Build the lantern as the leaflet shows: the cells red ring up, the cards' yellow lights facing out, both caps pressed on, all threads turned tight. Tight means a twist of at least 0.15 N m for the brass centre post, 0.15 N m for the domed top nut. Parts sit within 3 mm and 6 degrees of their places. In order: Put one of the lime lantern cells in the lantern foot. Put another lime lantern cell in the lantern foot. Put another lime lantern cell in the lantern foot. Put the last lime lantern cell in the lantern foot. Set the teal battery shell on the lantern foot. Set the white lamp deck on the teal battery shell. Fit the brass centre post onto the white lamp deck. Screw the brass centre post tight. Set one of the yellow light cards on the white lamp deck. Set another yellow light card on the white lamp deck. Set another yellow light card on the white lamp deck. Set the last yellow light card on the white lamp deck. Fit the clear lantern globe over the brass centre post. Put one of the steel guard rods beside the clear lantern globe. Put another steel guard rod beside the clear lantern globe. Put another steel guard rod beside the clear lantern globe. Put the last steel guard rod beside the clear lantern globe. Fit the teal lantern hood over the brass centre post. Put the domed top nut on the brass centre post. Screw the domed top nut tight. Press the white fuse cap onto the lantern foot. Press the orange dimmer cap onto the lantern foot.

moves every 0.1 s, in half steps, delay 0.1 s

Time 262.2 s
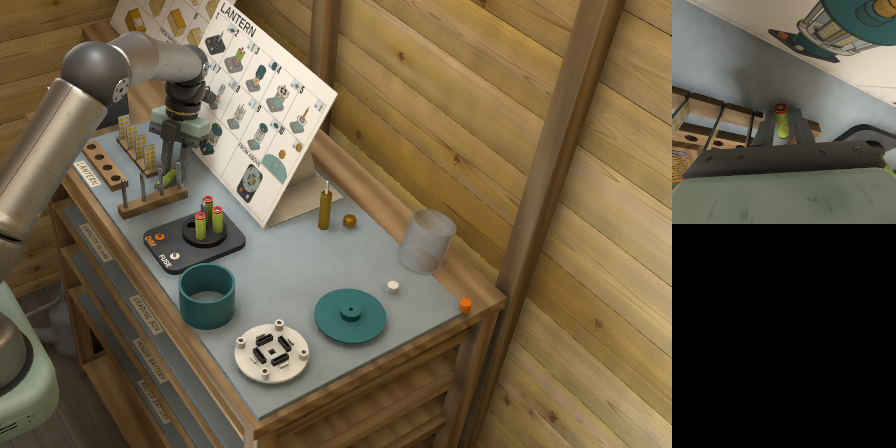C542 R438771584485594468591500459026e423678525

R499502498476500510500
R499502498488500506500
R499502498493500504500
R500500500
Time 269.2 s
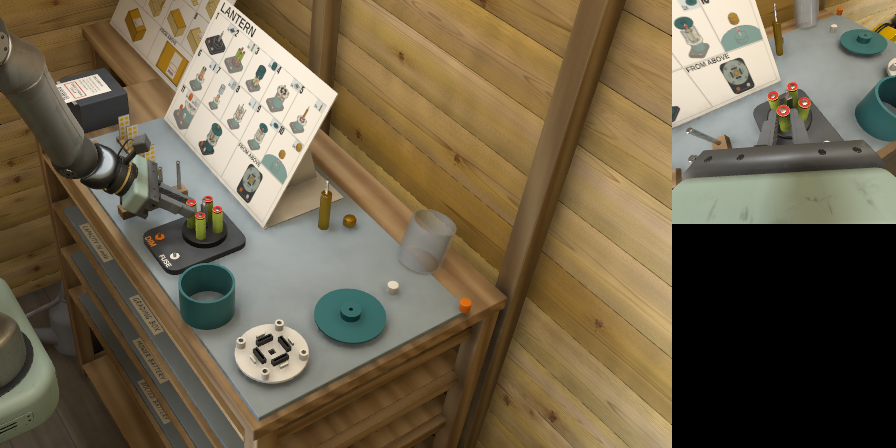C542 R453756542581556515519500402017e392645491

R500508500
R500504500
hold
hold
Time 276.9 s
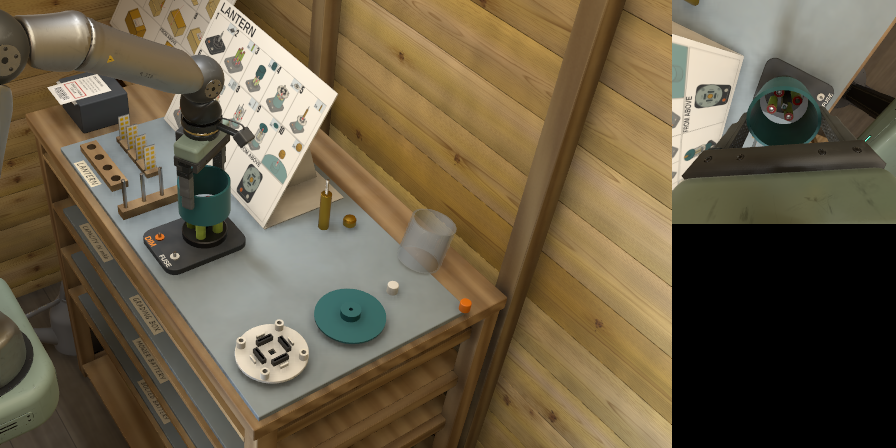C542 R459746542500600500459500409094e400645488

R500526500
R500512500
R500506500
R500502500
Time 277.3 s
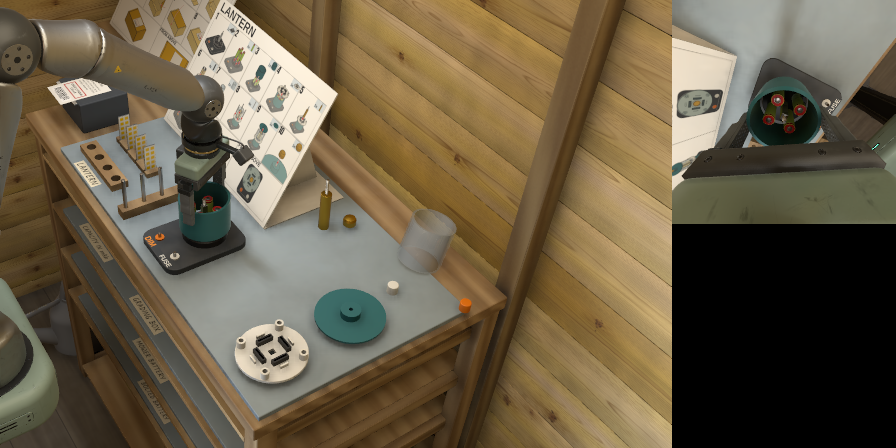C542 R459754542500600500459500409094e402646491

hold
hold
R500500500
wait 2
R500502500
R498504501
R498506501
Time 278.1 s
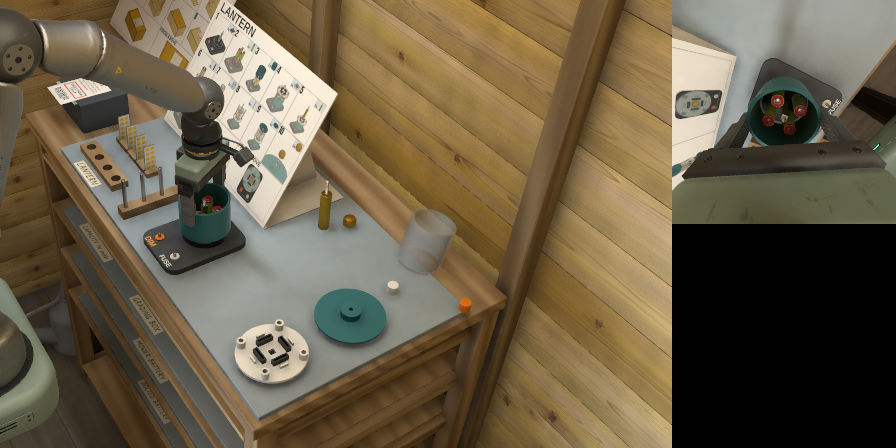C542 R459754542500600500459500409094e402647491

R500508500
R500510500
R500510500
R500508500
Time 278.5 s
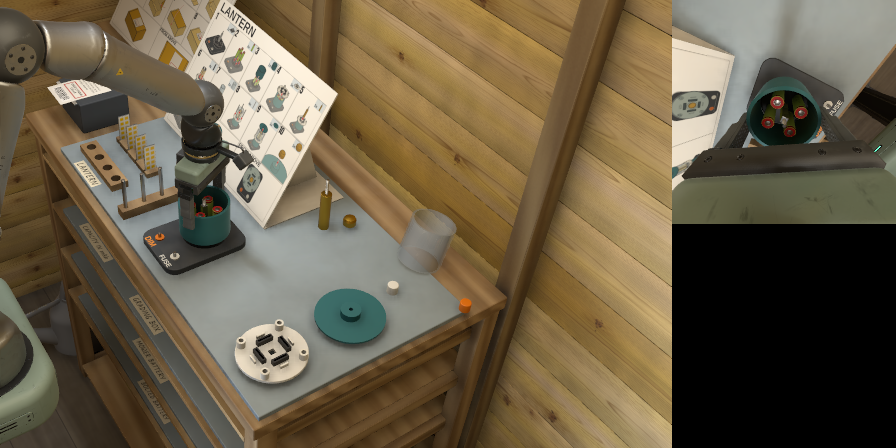C542 R459756542500600500459500409094e403647492

R500508500
R500508500
R500508500
R500506500
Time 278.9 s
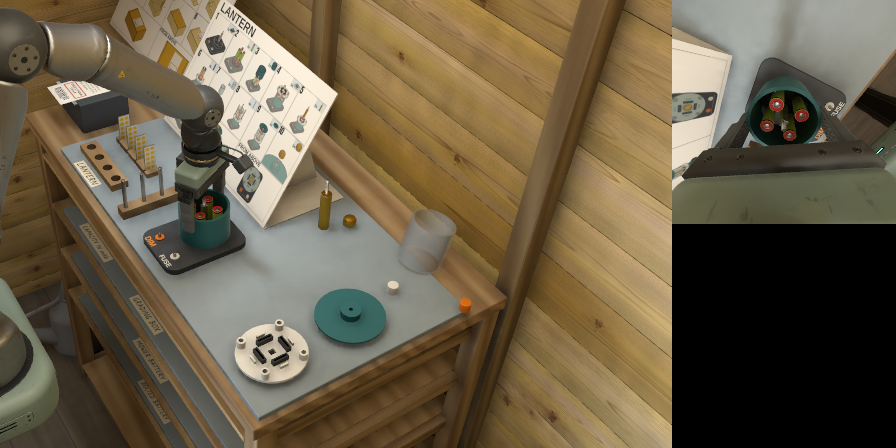C542 R459758542500600500459500409094e403647493

R500504500
hold
hold
R500502500500500500511
hold
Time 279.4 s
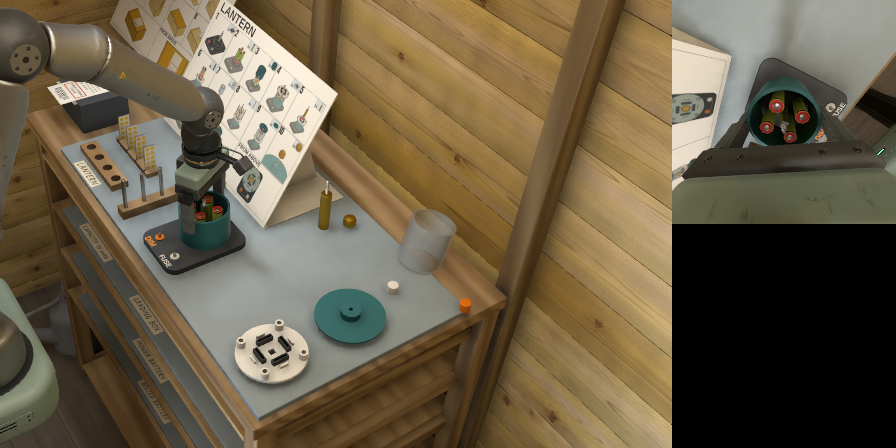C542 R459759542500600500459500409094e404648493

hold
hold
hold
R500498500
R500492500
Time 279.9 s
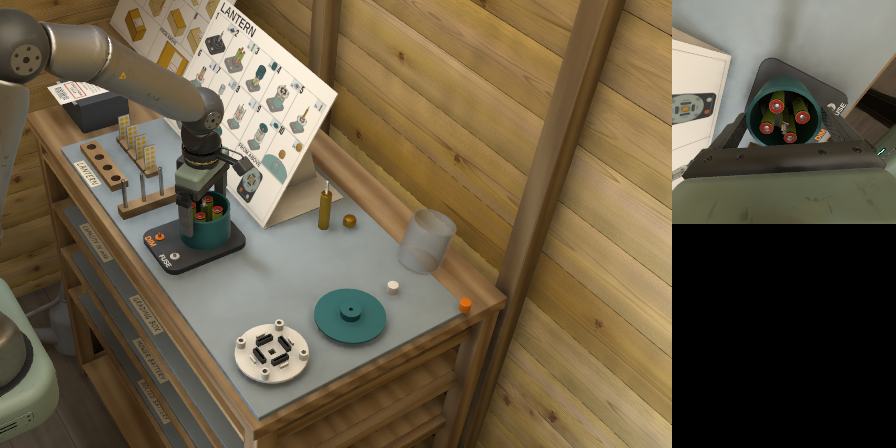C542 R459759542500600500459500409105e404648493

R500480500
R500462500
R500440500
R504438494500502500484
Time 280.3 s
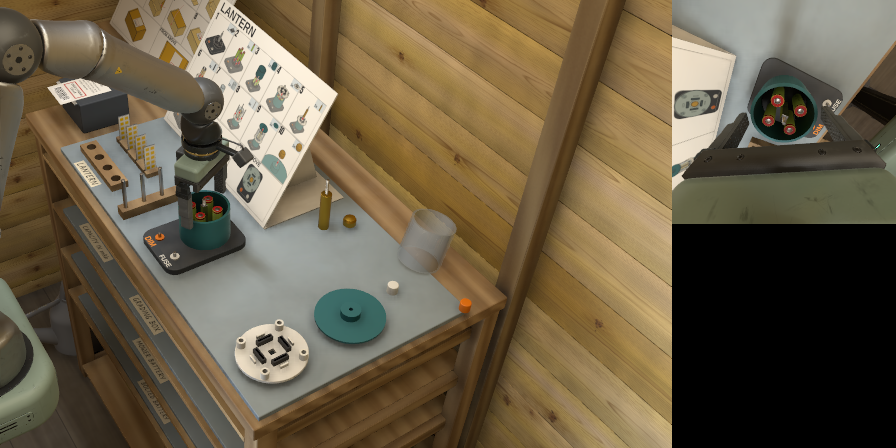C542 R459753542500600500459500409105e402647491

R510454484500504500500
R519474463500508500500
R532490441500512500500
R542500420500518500500
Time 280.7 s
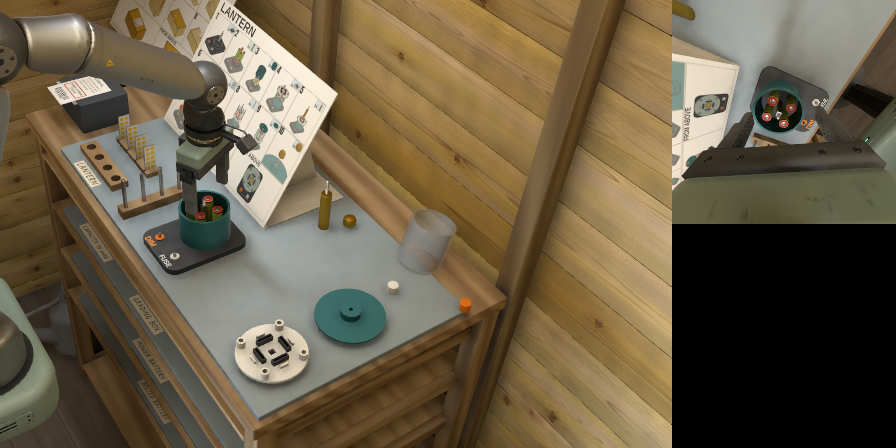C542 R462744536500600500455501411089e399644485

R549502407500520500500
R553500398500522500500
R555500397498522501500
R555500397498522501500
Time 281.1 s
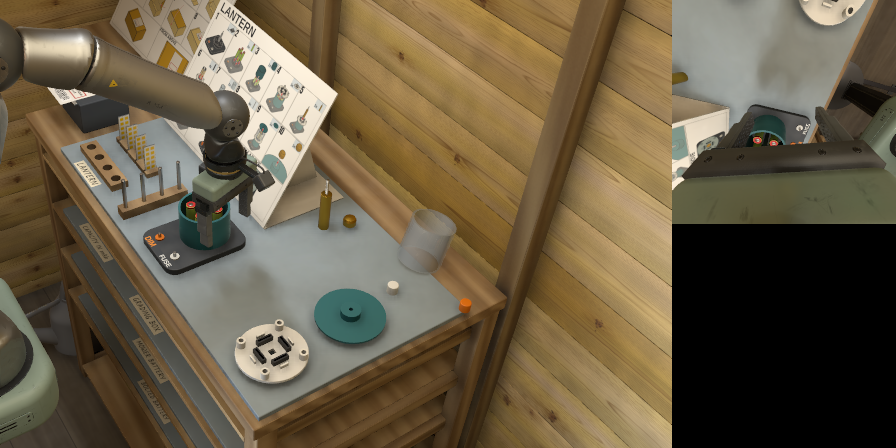C542 R473744514500600500441501419089e400643480

R555500397500524500500
R555504397500524500500
R555514397500522500500
R552532404499520498500
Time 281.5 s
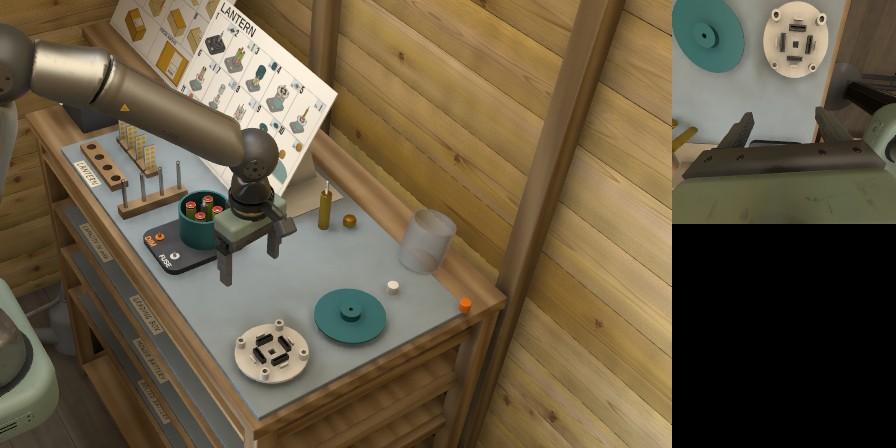C542 R485745491500600501428500431089e405644477

R545550414499518498500
R533562433498514501500
R523566457498510501500
R513554477499506498500
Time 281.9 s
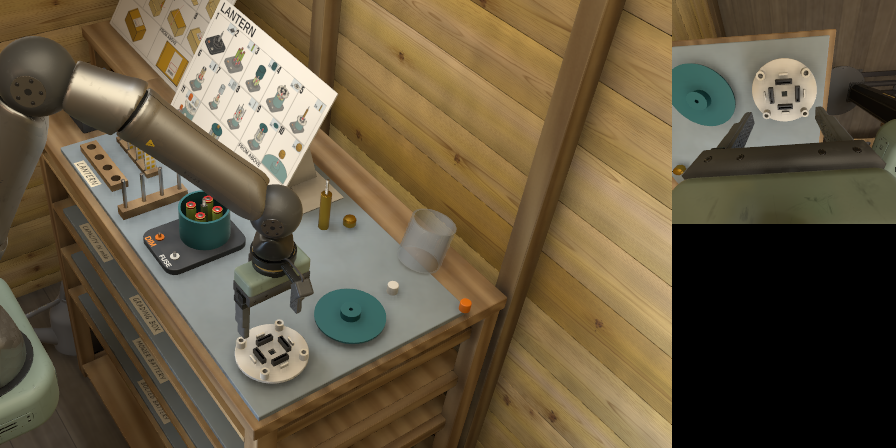C542 R494756474499600500420499440089e417648477

R504534491e517512511
R499518498
hold
R501502502
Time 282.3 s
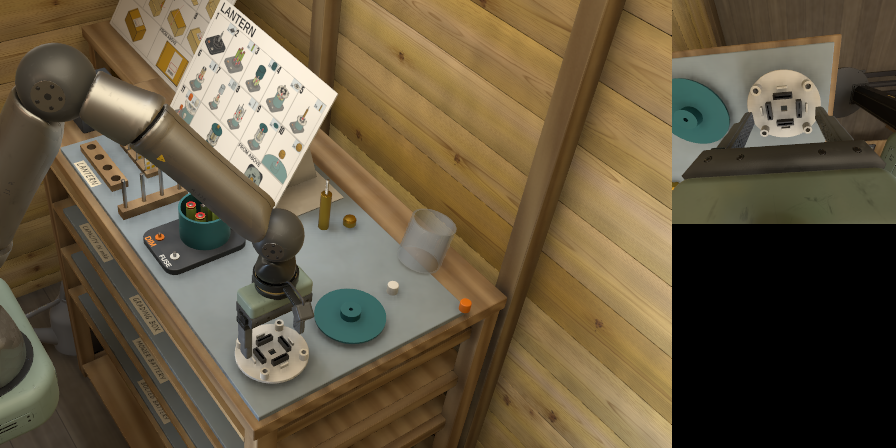C542 R495763472500600500419500442089e422651479

hold
hold
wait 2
R499502503
R499512503
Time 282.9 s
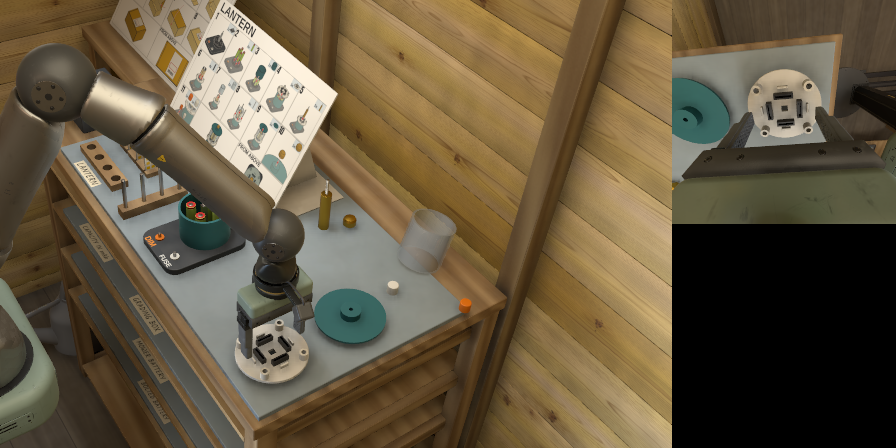C542 R495764472500600500419500442089e422652480

R500522500
R500524500
R500520500
R500514500
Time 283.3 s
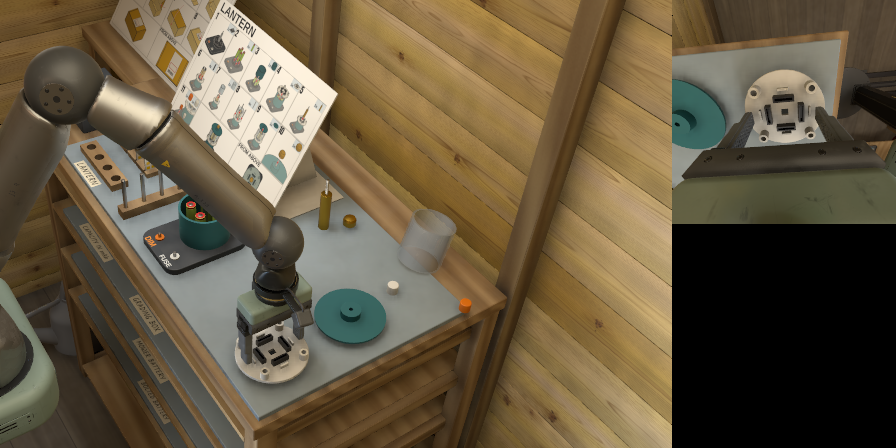C542 R495768472500600500419500442089e424653480

R500508500501500502482
hold
hold
hold
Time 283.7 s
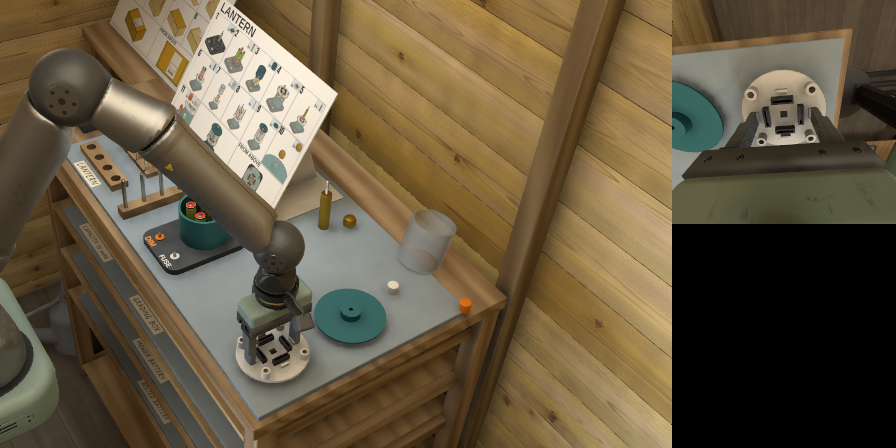C542 R495769472499600500419500442075e426654480

hold
R499498498500500500495
R500496500
R500486500
R501470502
R494444510
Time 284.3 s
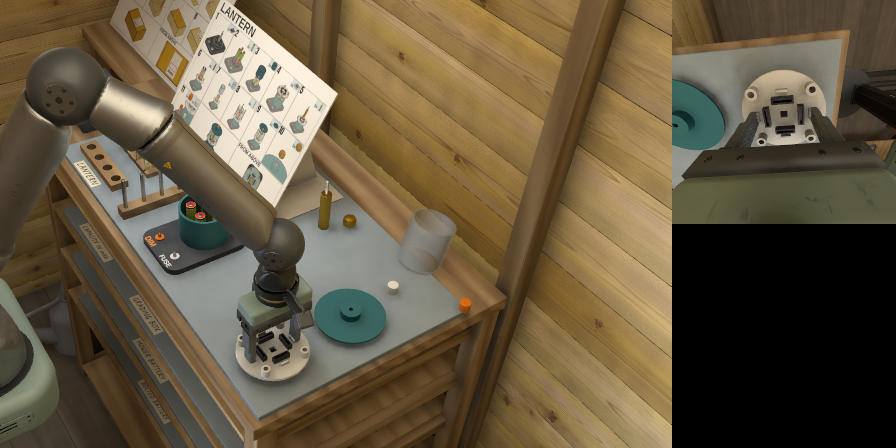C542 R495767472499600500419500442075e425653480

R486418525
R474408550
R464414570
R453436587
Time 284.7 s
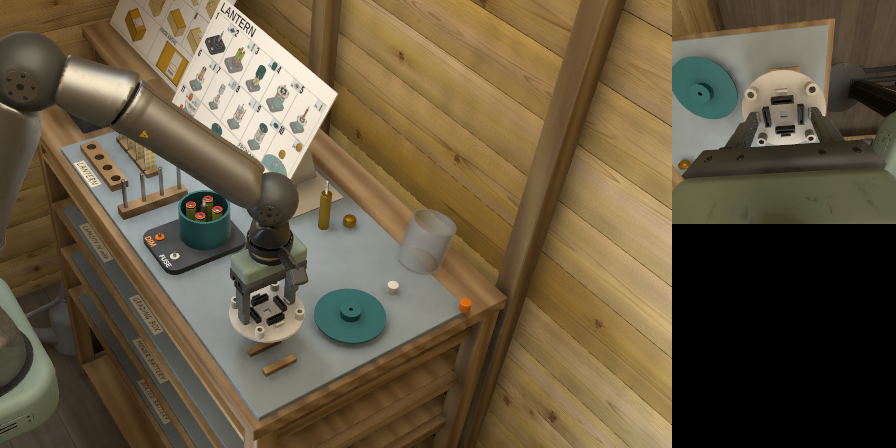C542 R491749480500600500419500442075e414648479

R447460597500500500500
R447482602
R446496604
R447500602
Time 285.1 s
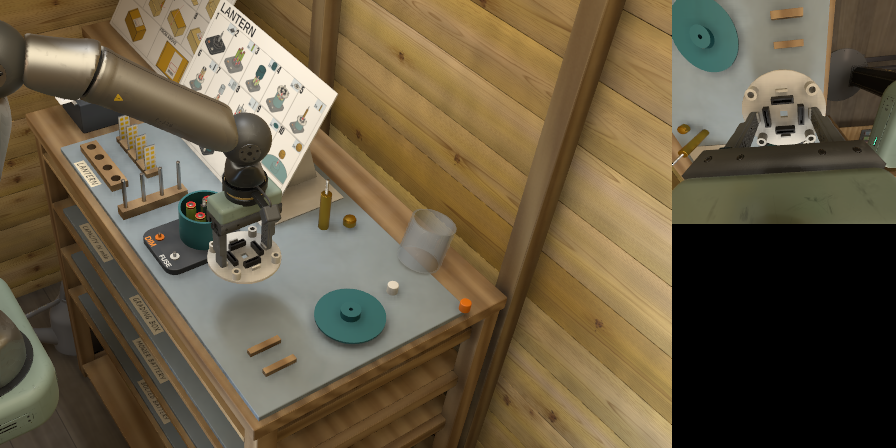C542 R480742502500600500419500442075e402644478

R447500602
R445500603
R447500602
R452500590
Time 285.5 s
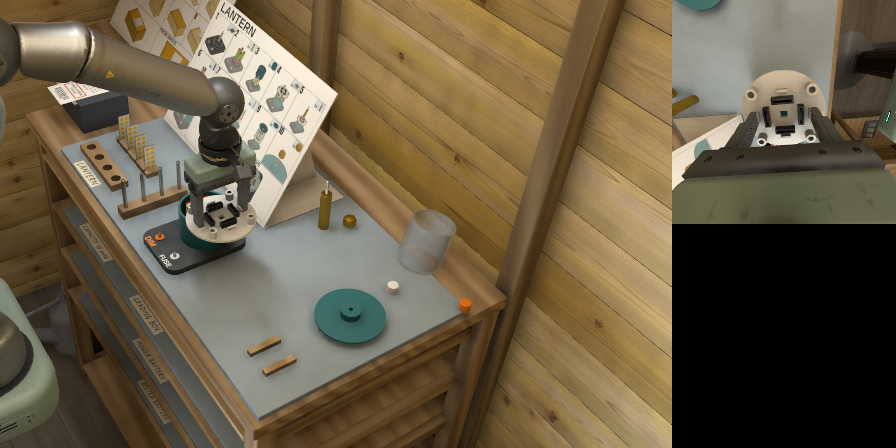C542 R467742526500600500419500442075e398643482

R459502577
R472506555
R483512533
R493516513
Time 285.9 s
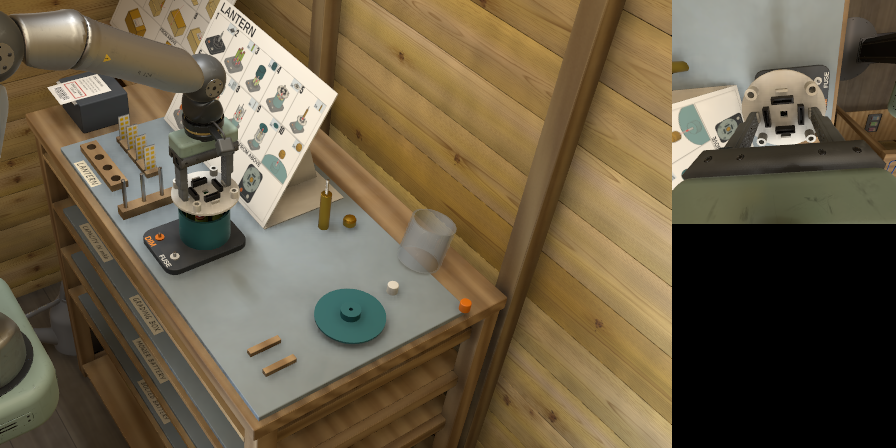C542 R460743541500600500419500442075e398645487

R497512504
R500508500
hold
R500502500
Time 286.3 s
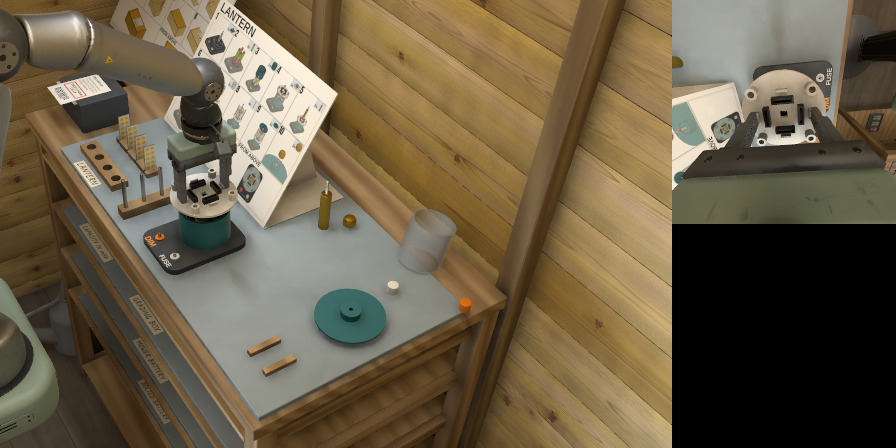C542 R459746542500600500419500442075e398645489

hold
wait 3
R500502500
R498506501
R499508503
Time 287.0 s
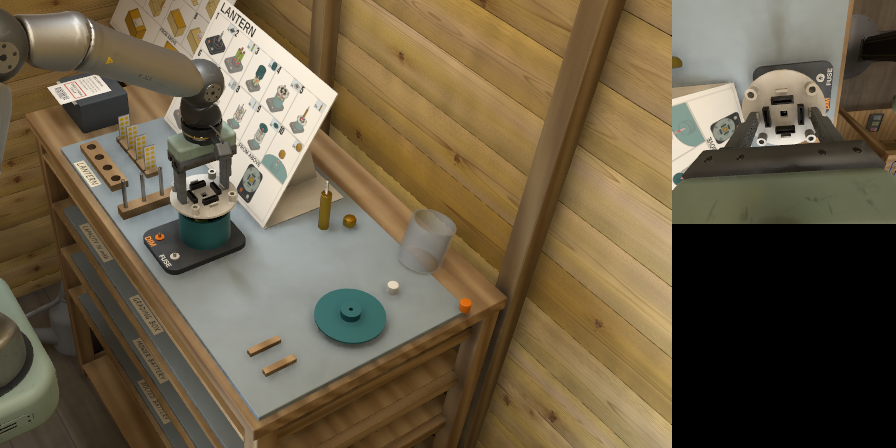C542 R459746542500600500419500442075e398645489

R499508503
R500508500
R499510498
R499510498
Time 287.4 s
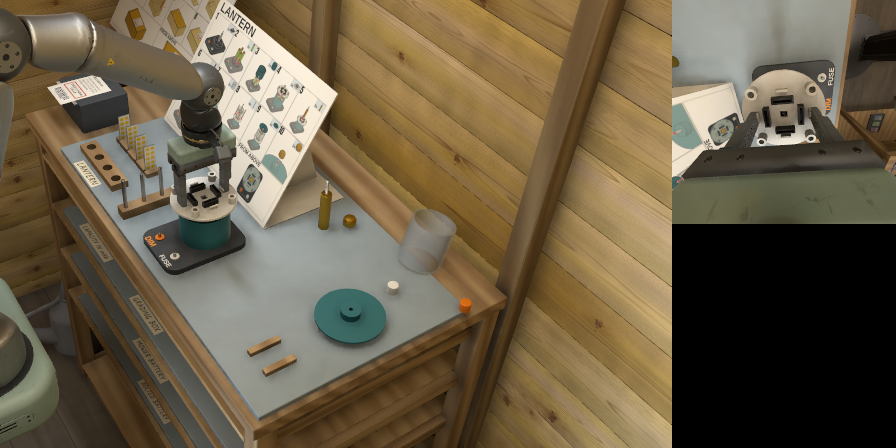C542 R459748542500600500419500442075e399646490

R500510500
R500508500
R500508500
R500510500
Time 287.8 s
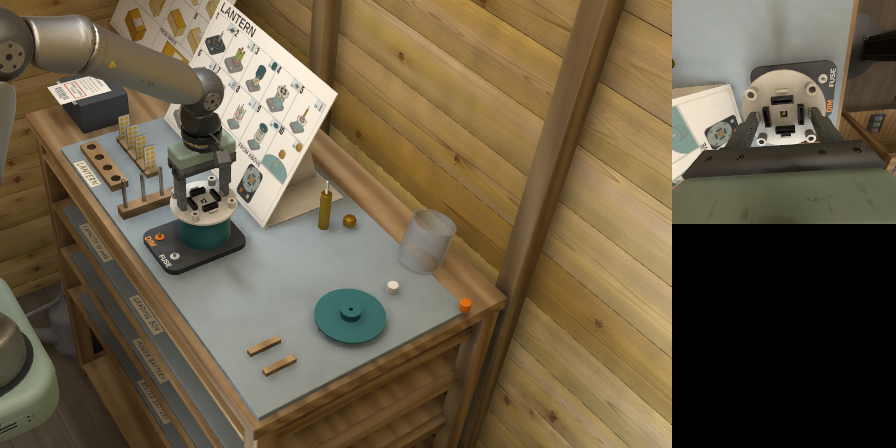C542 R459750542500600500419500442075e399646491

R500510500
R500506500
hold
hold
R500502500500500500511
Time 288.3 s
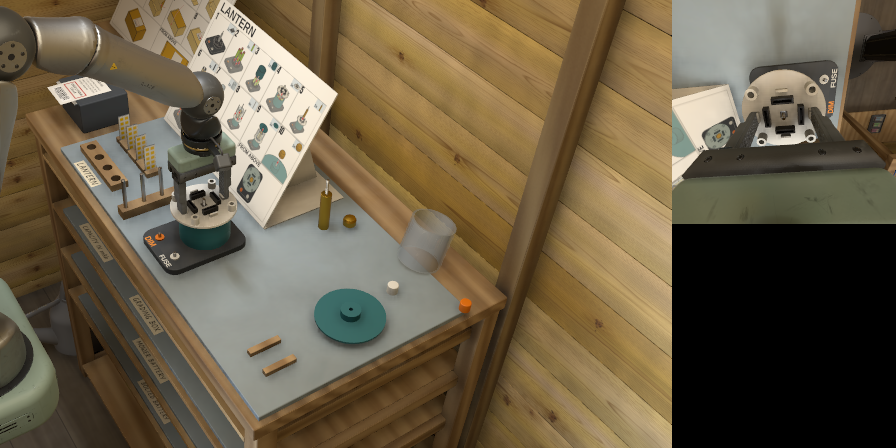C542 R459752542500600500419500442075e400646492

hold
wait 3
R500498500
R500494500
R500486500
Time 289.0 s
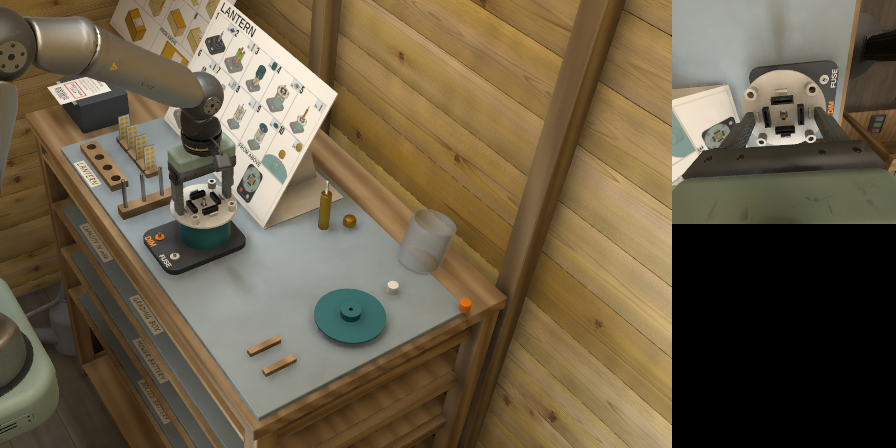C542 R459752542500600500419500442086e400646492

R500468500
R500444500
R505432502501500502460
R516428505504500503460
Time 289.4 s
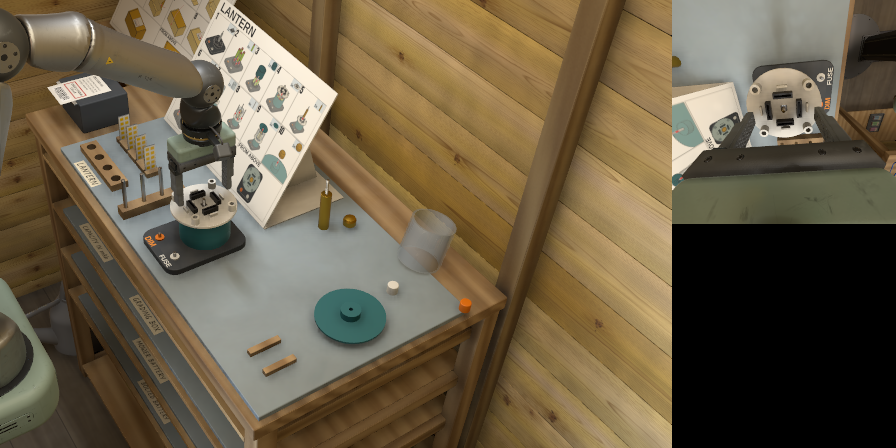C542 R459745542500600500419500442086e398645489

R534440509507500505467
R555460515512500510500
R575480522518500513500
R591492528522500516500
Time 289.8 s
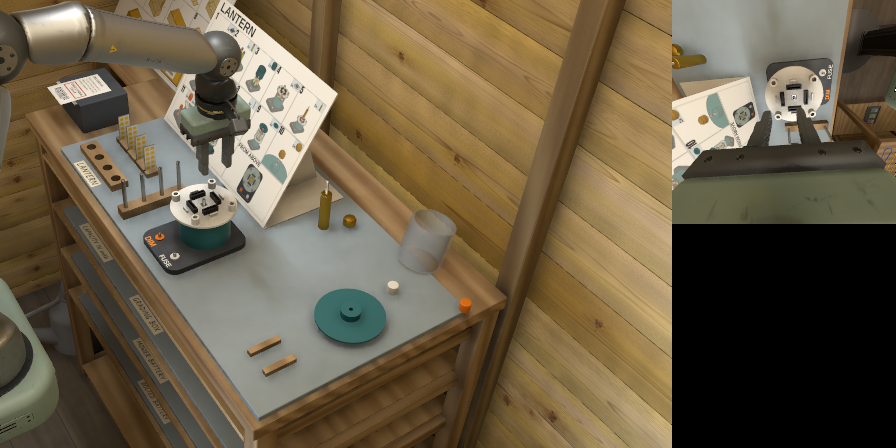C542 R466731544495600506419500442035e400645488

R600498527523500518500
R602502528524500517500
R602500528526500516500
R601498529524500517500
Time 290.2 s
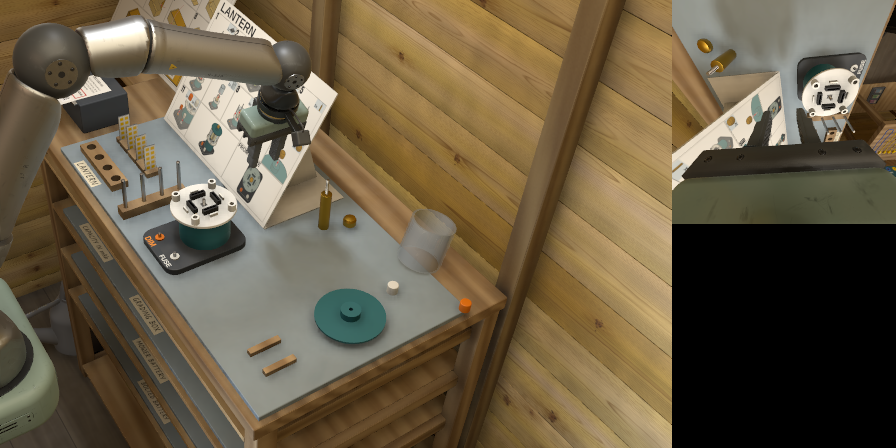C542 R488730550483596523419499442035e419655496

R593504528522500516500
R581512526520502512500
R561524518516502510500
R539540511510500506500
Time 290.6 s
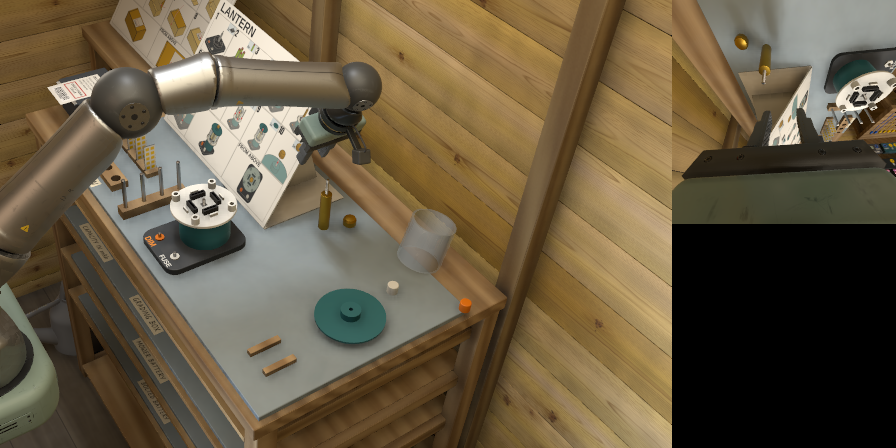C542 R508731556472588538419500442035e441672499

R522540507506500504500
R506528504
R500516500
R500508500
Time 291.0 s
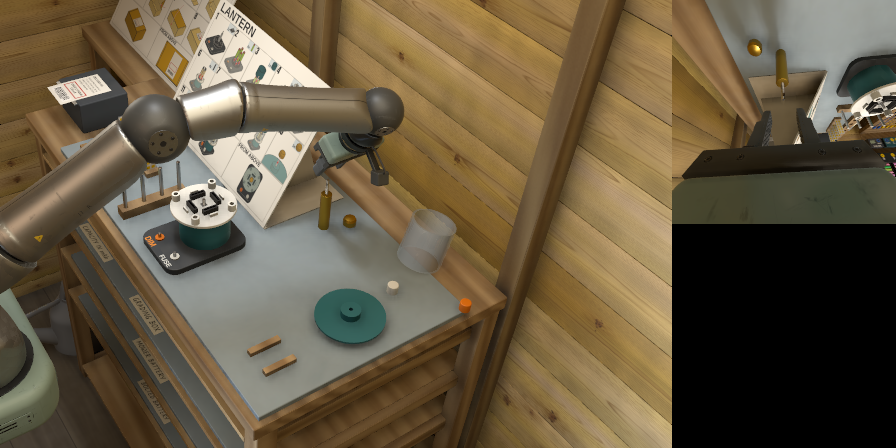C542 R514739557469585543419500442035e449681499

hold
hold
hold
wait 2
R500504500
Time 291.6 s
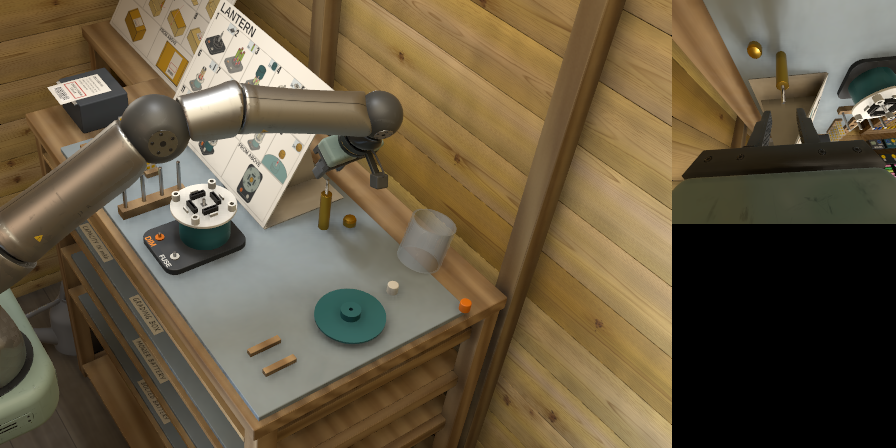C542 R514740557469585543419500442035e449681499

R502514499
R502530499
R500554500
R500570500
